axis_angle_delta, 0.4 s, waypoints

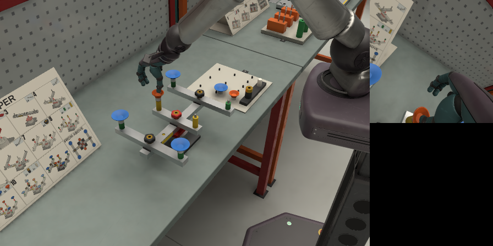R 627 32 191, 0 0 -100, 93 -38 0, 49, tips 15 15 125, 24 78 125, 6 78 125, -10 40 66, -22 39 59. Base. Camera 165 952 909, 27 -71 -65, -94 -35 0

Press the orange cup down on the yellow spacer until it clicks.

position: 0.6 -0.2 -1.8; rotation: 0.42 -0.90 -0.13 0.1; gripper: 4.9; thumb: 0.0 0.0 0.0; index: 0.0 0.0 0.0; middle: 0.0 0.1 0.0; ring: 0.0 0.0 0.0; little: 0.0 0.0 0.0
base: 0.0 0.0 0.0
